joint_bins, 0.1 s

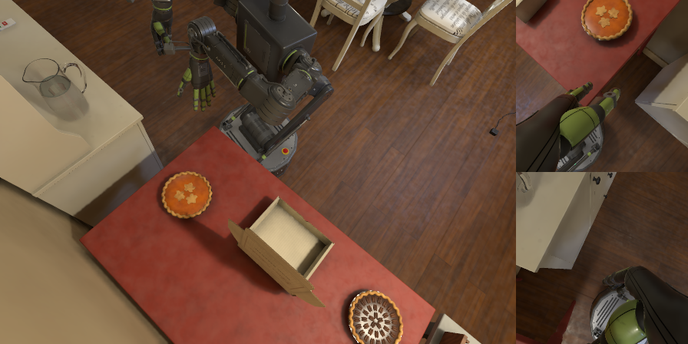R joints 118 47 -85 112 -70 100 -22, 408 -134 226, 12 64 -76, 11 -77 -63, 96, tips 15 -12 123, 21 106 124, 4 106 125, -13 107 122, -28 104 102. L joints 117 27 -85 105 109 -96 171, 413 19 222, 14 -64 -76, -10 -77 63, 51, tips 71 -84 89, 34 -144 96, 6 -154 101, -22 -145 98, -46 -121 86. Torso joints 262. Base. Camera 678 676 1005, -31 -28 -91, -81 58 10

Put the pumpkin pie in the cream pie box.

128 128 128 128 128 128 128 255 128 128 128 128 128 128 128 128 128 128 128 128 128 128 128 128 128 128 128 128 128 128 131 129 128 127 128 128 128 128 128 128 128 128 128 128 128 128 128 128 128 128
